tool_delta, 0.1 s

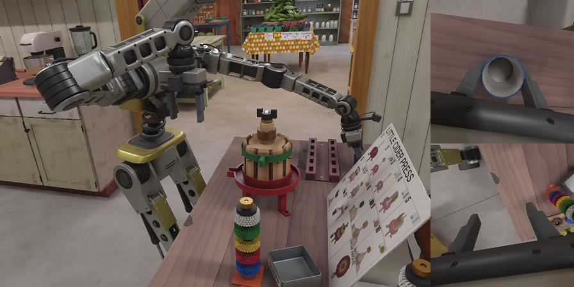R -92 288 829, 0 100 0, 90 0 -44, 71. L 502 583 1101, 32 94 -13, -39 1 -92, 55. Base. Camera 1394, -2 41 91, 100 6 0

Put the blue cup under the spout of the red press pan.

R500500500 L493499478500500498495 B500500500
